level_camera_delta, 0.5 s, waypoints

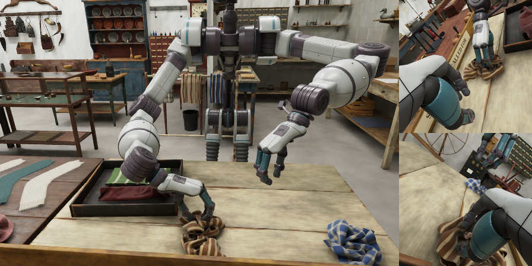R -15 554 704, 26 97 -3, 96 -26 -14, 30, tips 21 33 153, 30 83 155, 6 83 154. L 214 418 717, 0 100 -1, 83 0 56, 30, tips 21 -33 153, 30 -83 154, 6 -83 155. Base. Camera 1402, -1 36 93, 100 2 0

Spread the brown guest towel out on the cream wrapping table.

R502509505501500510501t500499500i500500500m500500500 L499500500500500500501t500500500i500500500m500500500 B500500500
